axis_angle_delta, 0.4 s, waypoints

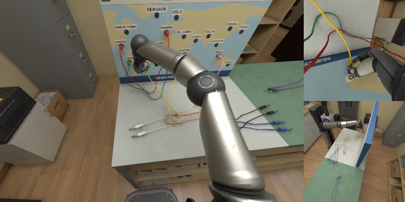R 687 -33 121, 67 -49 -56, -7 71 -70, 2, tips 15 29 104, 13 50 106, 6 38 53, -8 36 47. Base. Head -6 49. Camera 128 -8 489, 66 -7 -75, -10 -99 0

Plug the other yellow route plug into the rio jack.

position: 1.8 -0.2 0.0; rotation: -0.06 -0.99 -0.09 0.3; gripper: 0.0; thumb: 0.0 2.8 -1.4; index: 0.6 -3.1 -1.7; middle: 0.0 0.0 0.0; ring: 0.0 0.0 0.0
base: 0.0 0.0 0.0
head: 0.4 -0.1
